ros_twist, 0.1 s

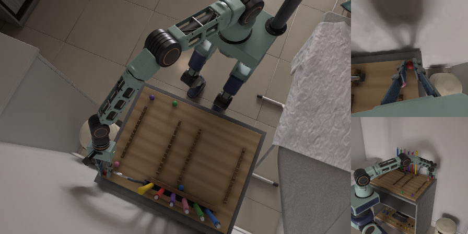R 835 -92 47, 53 23 -82, 39 -92 -1, 21. Base. Camera 647 159 1100, -17 -14 -97, -60 80 -1

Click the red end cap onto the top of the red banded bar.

twist: {linear: {x: -0.138, y: -0.006, z: 0.149}, angular: {x: 0.07, y: 0.04, z: 0.00}}
gripper: {position: 0.000}
cmd_vel: {linear: {x: 0.000, y: 0.000}, angular: {z: 0.00}}
